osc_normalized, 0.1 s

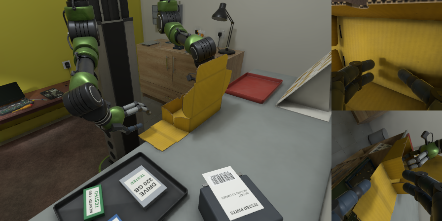R 334 -196 55, 15 91 -37, 31 32 90, 50, tips 0 -34 145, 12 33 147, -12 33 147. L 422 31 29, 5 -40 -91, 2 92 -40, 37, tips 0 26 145, 12 -28 147, -12 -28 146. Base. Camera 794 -556 435, -59 62 -52, 74 68 -3

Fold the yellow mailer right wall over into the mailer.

[0.069, -0.002, -0.022, -0.015, -0.073, -0.018, 0.20, 0.000, 0.000, 0.000, 0.000, 0.000, 0.000, 0.000, 0.000, 0.000, 0.000, 0.000, 0.000, 0.000, 0.000, 0.000, 0.23, 0.000, 0.000, 0.000, 0.000, 0.000, 0.000, 0.000, 0.000, 0.000, 0.000, 0.000, 0.000]
